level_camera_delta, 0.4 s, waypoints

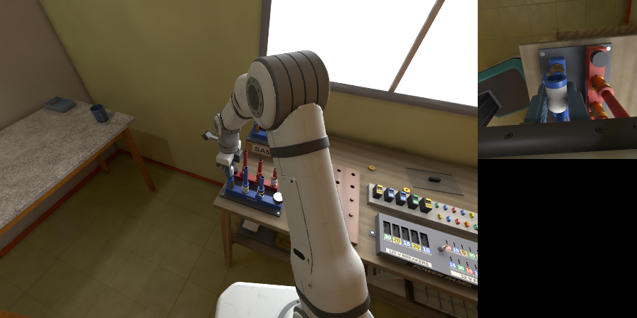R -34 630 544, 0 100 0, 38 0 93, 23. Base. Camera 743, 0 72 70, 100 0 0

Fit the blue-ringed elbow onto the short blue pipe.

R500500500500500500510 B500500500
